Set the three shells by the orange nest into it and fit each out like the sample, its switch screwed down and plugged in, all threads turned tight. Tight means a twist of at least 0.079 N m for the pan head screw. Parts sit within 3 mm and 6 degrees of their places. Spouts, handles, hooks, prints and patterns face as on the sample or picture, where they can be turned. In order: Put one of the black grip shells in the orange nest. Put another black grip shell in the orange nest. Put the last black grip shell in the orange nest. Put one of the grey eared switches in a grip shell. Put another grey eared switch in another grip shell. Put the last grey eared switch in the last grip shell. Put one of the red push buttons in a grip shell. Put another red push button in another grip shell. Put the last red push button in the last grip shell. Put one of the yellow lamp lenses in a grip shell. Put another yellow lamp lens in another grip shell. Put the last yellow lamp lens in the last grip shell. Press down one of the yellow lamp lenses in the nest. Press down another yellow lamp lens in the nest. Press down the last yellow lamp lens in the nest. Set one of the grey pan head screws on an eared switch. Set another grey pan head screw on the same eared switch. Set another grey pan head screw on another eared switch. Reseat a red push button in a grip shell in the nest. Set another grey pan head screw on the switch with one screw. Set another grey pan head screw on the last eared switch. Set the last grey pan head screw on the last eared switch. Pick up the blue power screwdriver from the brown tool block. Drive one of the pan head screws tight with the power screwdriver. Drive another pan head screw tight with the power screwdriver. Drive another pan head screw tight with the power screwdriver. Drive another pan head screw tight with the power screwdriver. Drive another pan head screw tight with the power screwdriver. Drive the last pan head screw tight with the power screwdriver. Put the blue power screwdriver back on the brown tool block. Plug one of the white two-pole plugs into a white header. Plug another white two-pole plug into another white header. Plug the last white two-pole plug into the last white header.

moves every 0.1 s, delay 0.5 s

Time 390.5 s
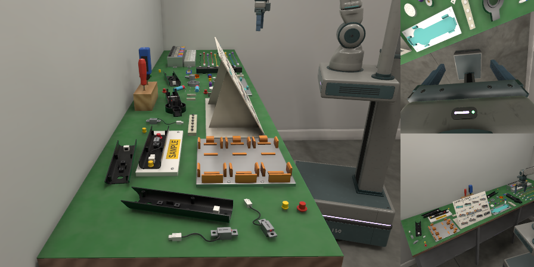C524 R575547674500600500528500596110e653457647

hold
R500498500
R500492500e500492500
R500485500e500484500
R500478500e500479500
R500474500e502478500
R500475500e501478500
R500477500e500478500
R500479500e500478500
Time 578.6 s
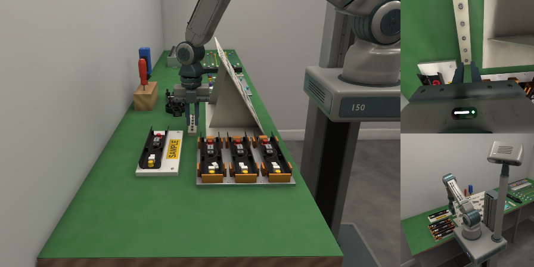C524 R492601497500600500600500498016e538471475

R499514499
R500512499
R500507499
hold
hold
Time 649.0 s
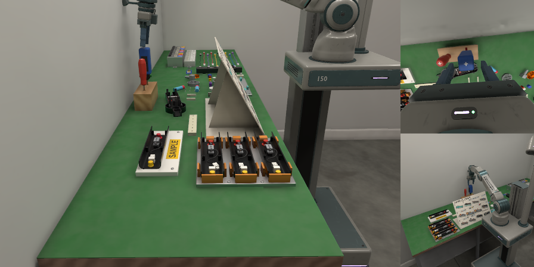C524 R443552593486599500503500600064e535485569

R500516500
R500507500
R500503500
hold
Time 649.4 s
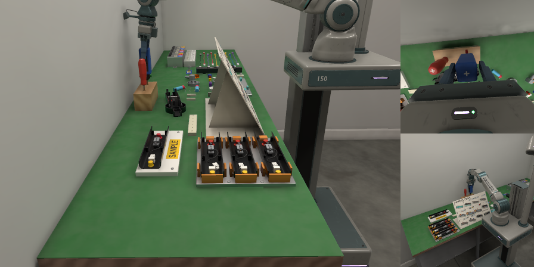C524 R442565593486599501503500600056e533489569

R501500500500500500460
R500499500500500500460
R500499499500500500460
R500500500500500500490
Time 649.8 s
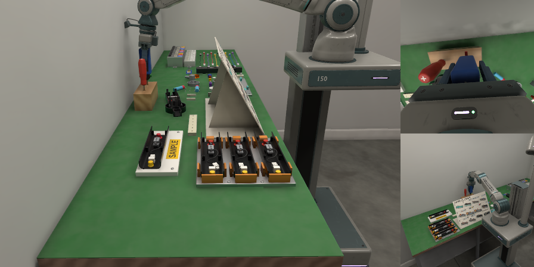C524 R442572593486599500503500600056e532492569

R500500500500500500490
R500500500500500500490
hold
hold
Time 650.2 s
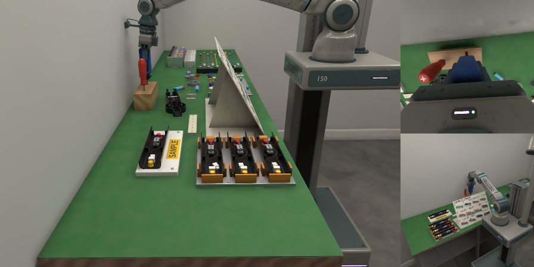C524 R442572593486599500502500600042e532492569

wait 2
R500495500
R500489500
R500478500
R500469500
R500462500
R502459498
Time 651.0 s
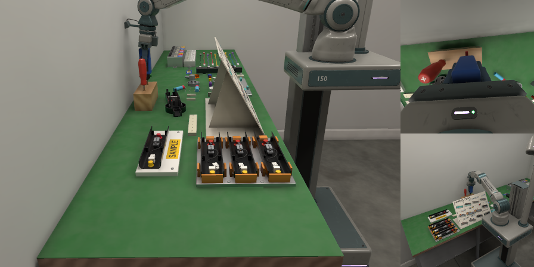C524 R442572592486599500503500600042e532493569

R507460486
R513463473
R518467460
R521472455
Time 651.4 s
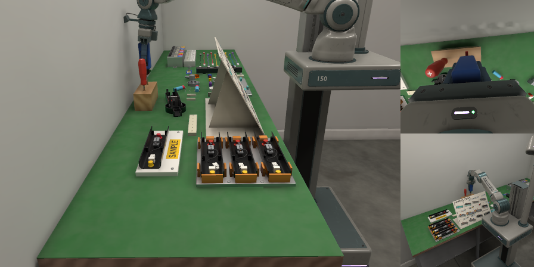C524 R442565592486599500502500600042e533489569

R523477452
R524481451
R525485449
R525488449
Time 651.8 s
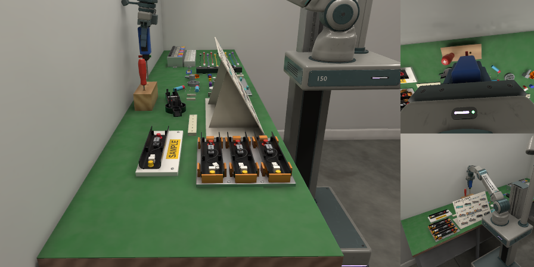C524 R444549587486599500503500600042e537479565

R524493449
R525496448500500500500
R525500447
R525502447
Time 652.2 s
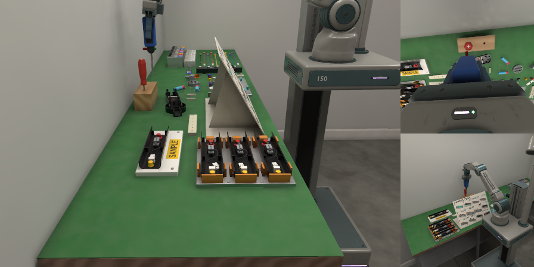C524 R453540567486599500503500600042e546462553

R525505448
R525507448
R526509447
R525510447
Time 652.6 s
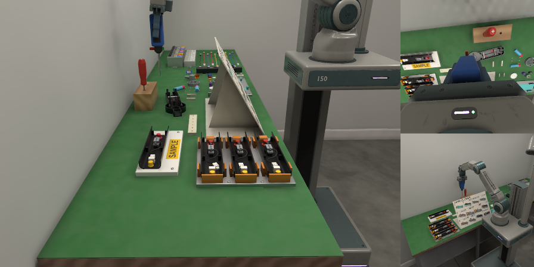C524 R463537545486599500503500600042e555453542

R525512448
R525513448
R525514448
R525514448
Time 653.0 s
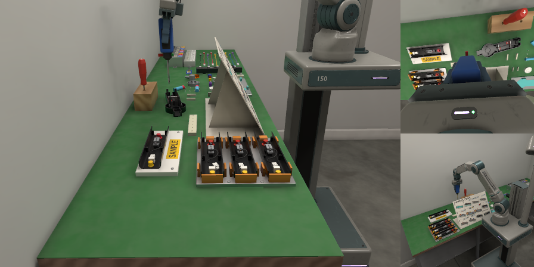C524 R473539523485599501503500600042e562448532

R525515449
R524515449
R525515448
R525514448
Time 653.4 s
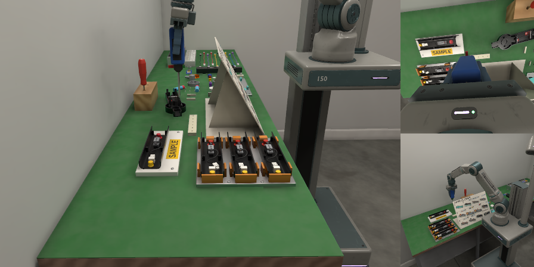C524 R483544501486599501503500600042e568448522

R525514449
R523514451
R518515463
R511515478e500510489
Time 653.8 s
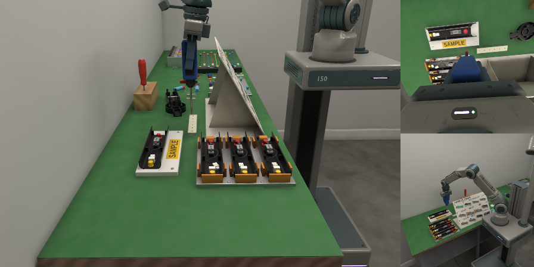C524 R493551479486599501503500600042e571451511

R504509491
hold
hold
hold
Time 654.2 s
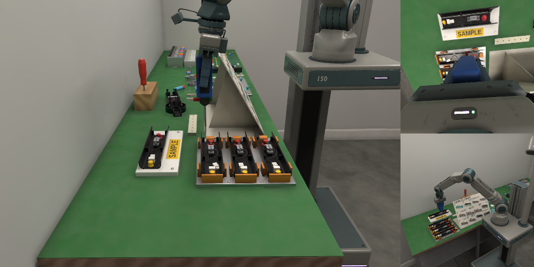C524 R503558458486599501503500600042e575457499

hold
R500502500
R501506499
R501508498
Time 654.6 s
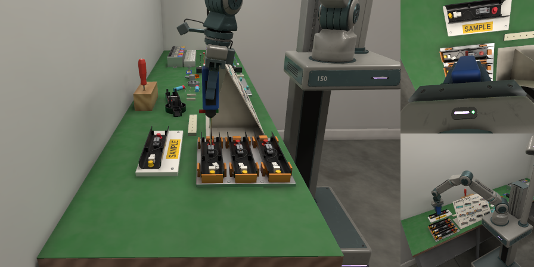C524 R505562451486599501503500600042e575460496

R501508499
R500507500
R500506501
R500507500
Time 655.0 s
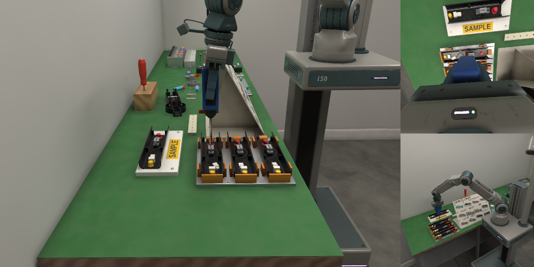C524 R505563451486599500503500600042e575460496

R500508500
hold
hold
hold
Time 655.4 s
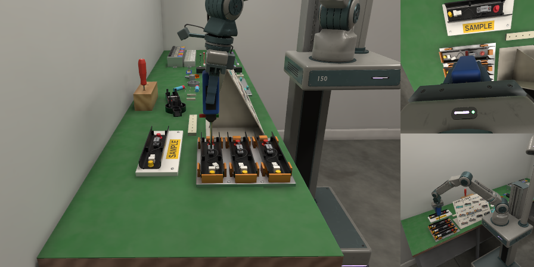C524 R505565451486599500503500600042e574461495

R500508500
hold
R500508501
hold
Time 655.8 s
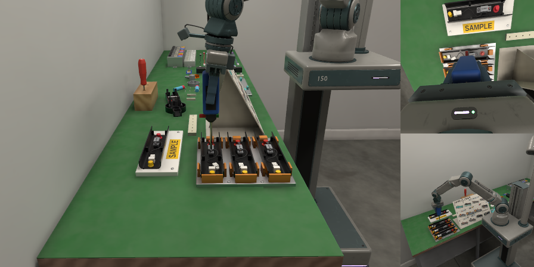C524 R505565451485599500502500600042e574461495

hold
hold
hold
R500507500
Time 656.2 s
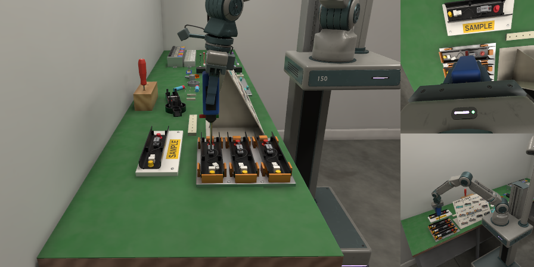C524 R505565451486599500502500600042e574461495

R500507500
hold
R500507501
R500507501
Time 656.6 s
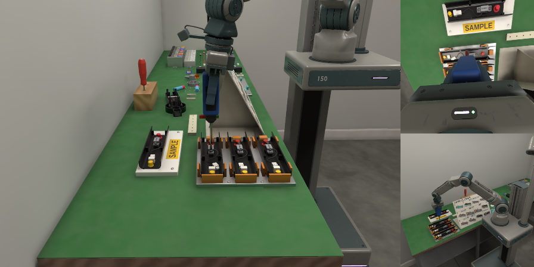C524 R505566451486599500502500600042e574461495

hold
R500507500
hold
hold
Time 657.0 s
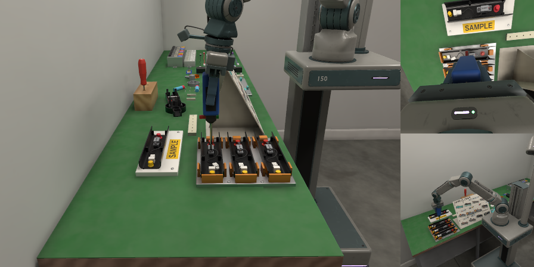C524 R505566451486599500502500600042e574462494

R500507501
hold
hold
R500508500
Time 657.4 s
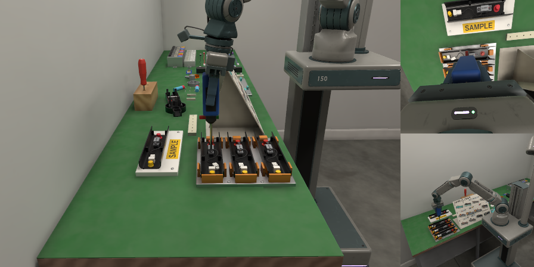C524 R505566451486599500502500600042e574462495

R500508500500501500500
hold
hold
hold
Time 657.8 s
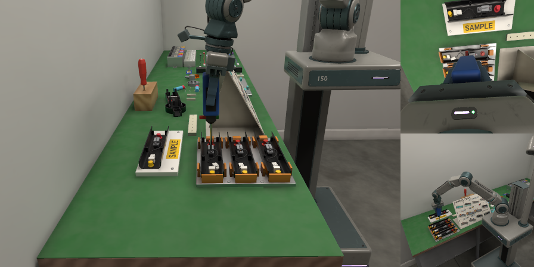C524 R505566451485599500502500600042e574462495

R500504500
R500501500500502500500
R500500500500496500500
R500499500500490500500
R500498500500486500500
R500497500500484500500
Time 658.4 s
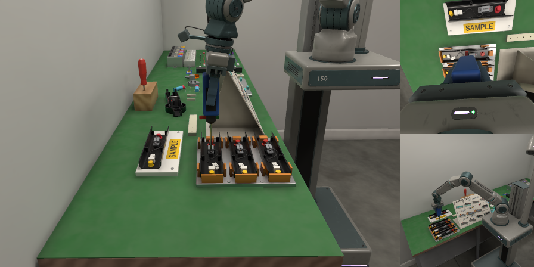C524 R505566451485599500500500600042e574462495

R500495500500486500500
R500492500500490500500
R501488504500497500500
R500486508500503500500
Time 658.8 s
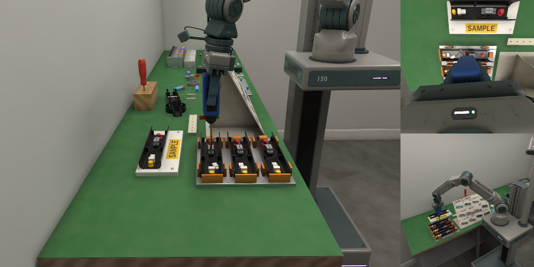C524 R505566451485599498490500599042e573461496

R500491515500509500500
R500497519500513500500
R500500518500512500500
R500500515500510500500
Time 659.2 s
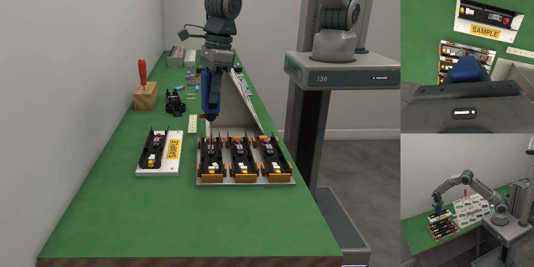C524 R505564451486599496473500596042e572459499

R500500510500507500500
R500500506500504500500
R500500503
hold
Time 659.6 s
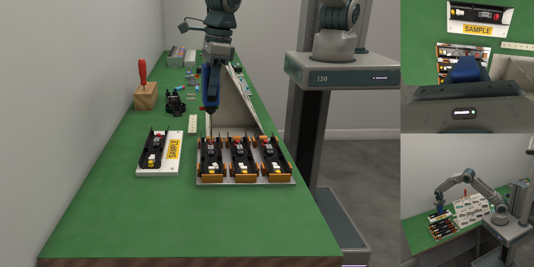C524 R505562457486599498486500599042e574456501

hold
hold
R501502500
R500506500
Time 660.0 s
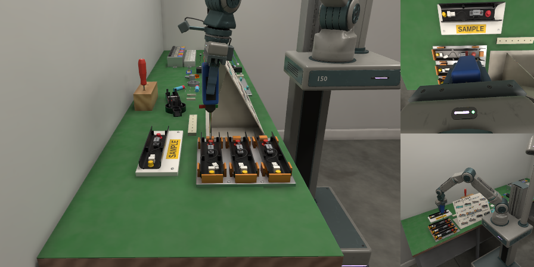C524 R505562461486599499495500600042e574455502

R500508500
R500508500500501500500
R501507501
R501506501
hold
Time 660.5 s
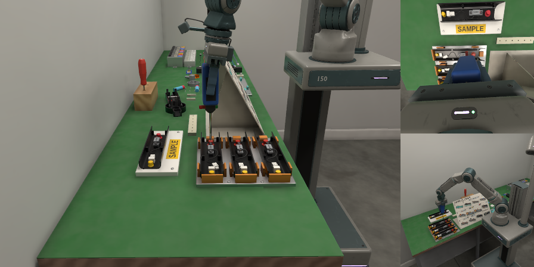C524 R505563461486599499495500600042e574455502

R500507500
hold
hold
hold
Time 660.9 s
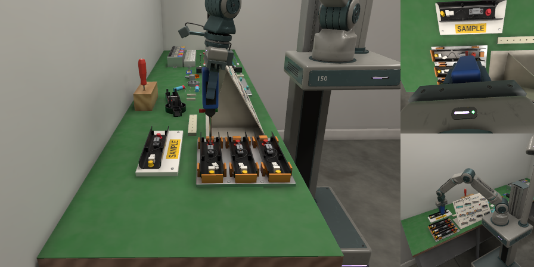C524 R505565461485599499496501600042e574456501

hold
R501507501
hold
hold
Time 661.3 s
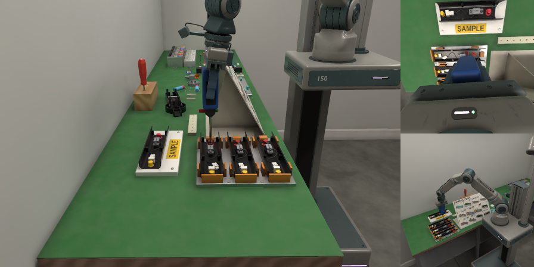C524 R505565461485599499496500600042e573456501

R500507500
hold
hold
hold
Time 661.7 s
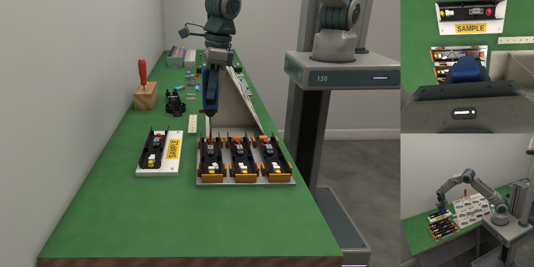C524 R505565461485599499496501600042e573456501

hold
hold
R501507500
hold
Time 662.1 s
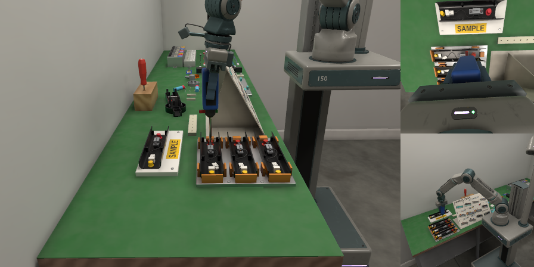C524 R505566461485599499496500600042e573457500

hold
hold
hold
hold
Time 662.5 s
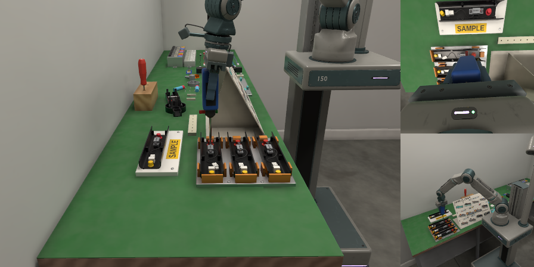C524 R505566461485599499496500600042e573457500

hold
R501506500
hold
R501507500
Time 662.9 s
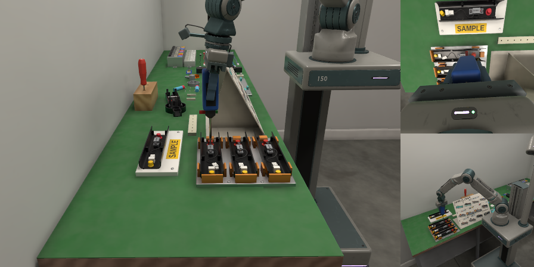C524 R505566461485599499496500600042e573457500

hold
R500507500500500499500
hold
R500507501
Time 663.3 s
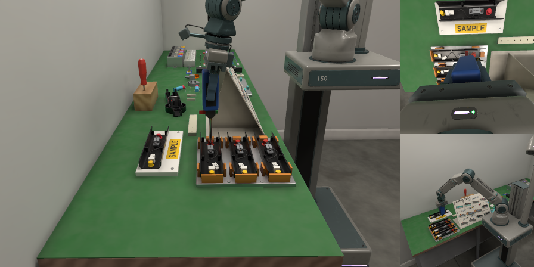C524 R505566461485599499495500600042e573457500

hold
hold
R500504501
R500501501500501500500
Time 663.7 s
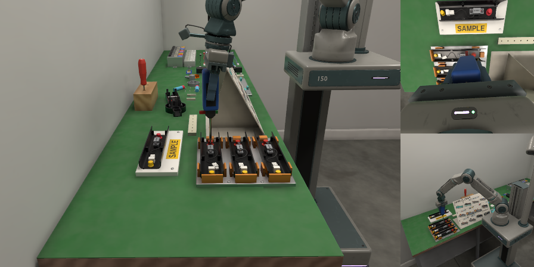C524 R505566461485599499494500600042e573457500

R500500501500496500500
R500499500500490500500
R500499500500485500500
R500498500501484500500
R500495500501486500500
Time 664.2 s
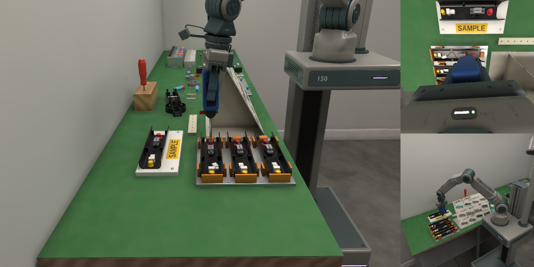C524 R506566461486599499493500600042e573457501

R501492500500490500500
R508488500500497500500
R517486500500503500500
R530490499500509500500
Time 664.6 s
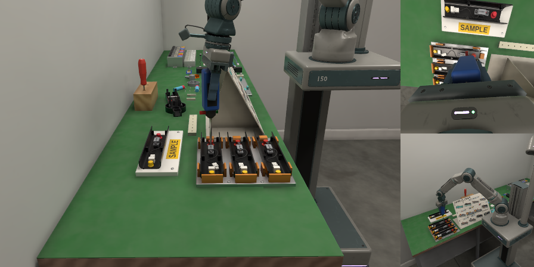C524 R506566461486599496480501598042e572456503

R537496500500513500500
R536500501500513500500
R529501500500510500500
R520500501500507500500
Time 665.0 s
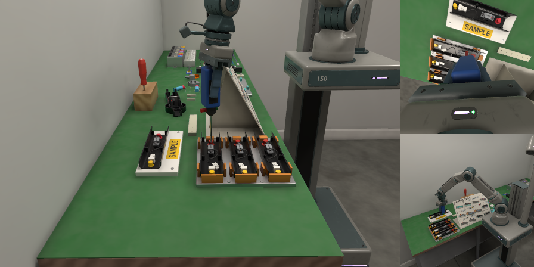C524 R506564461487599495467500594042e572454505

R512500500500504500500
R505499501500502499500
hold
R500499500500500500500
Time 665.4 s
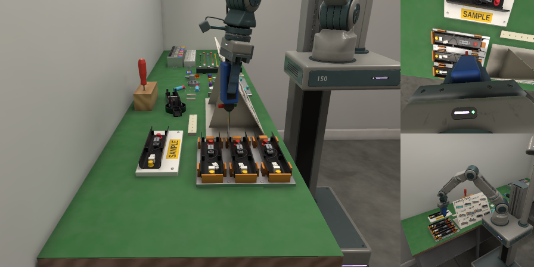C524 R520562461486599497481500598042e582448504

R500499500
R500500500
R499503500
R499506499
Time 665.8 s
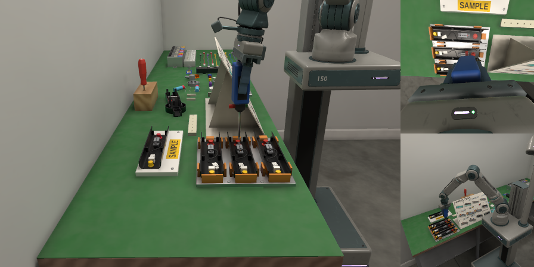C524 R526562461486599498488500599042e586447503

R500507499
R500507500
R500507501
R500506500
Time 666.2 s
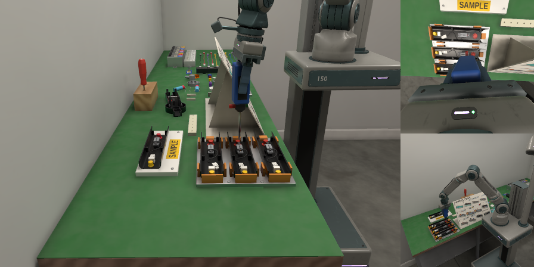C524 R526562461486599498488500599042e586447503

R500507500
hold
R500507500
hold
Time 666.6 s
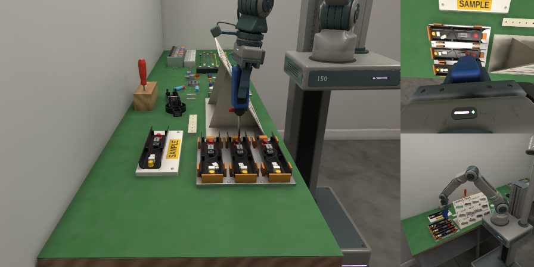C524 R526565461486599498488500599042e585448502

R500507500
hold
R500507500
R500507500
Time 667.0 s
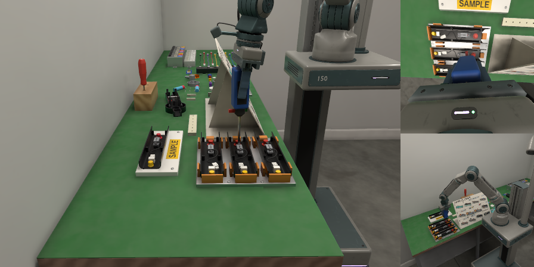C524 R526565461486599498488500599042e584448502

hold
R499507500
R500507500
hold
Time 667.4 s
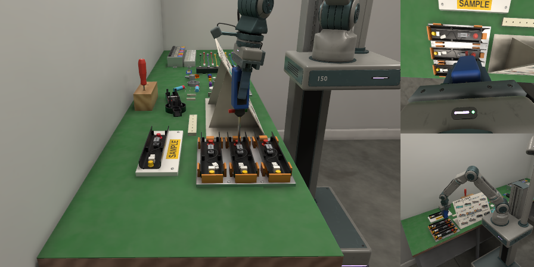C524 R526565461486599498488500599042e584448502

R500507500
hold
hold
hold
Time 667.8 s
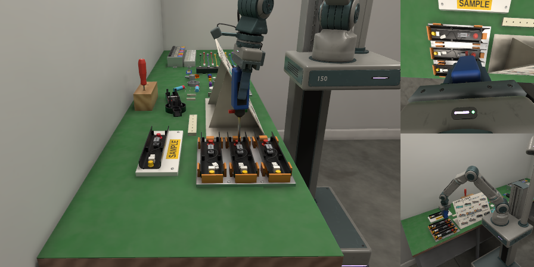C524 R526566461486599498488500599042e584449502

hold
R500506500
hold
R500506500
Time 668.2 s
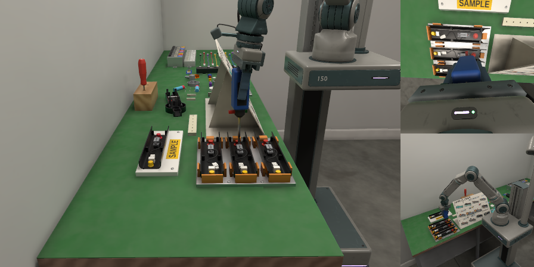C524 R526566461486599498488500599042e584449502

hold
hold
R499507500
hold
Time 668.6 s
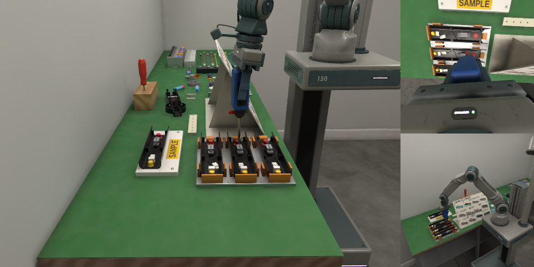C524 R526566461486599498488500599042e584449501

hold
hold
hold
R500508500
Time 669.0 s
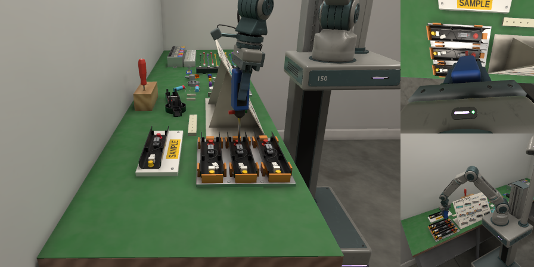C524 R526566461486599498488500599042e584449502

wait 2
R499504500
R499501500500502500500
R499500500500496500500
R500500500500490501500
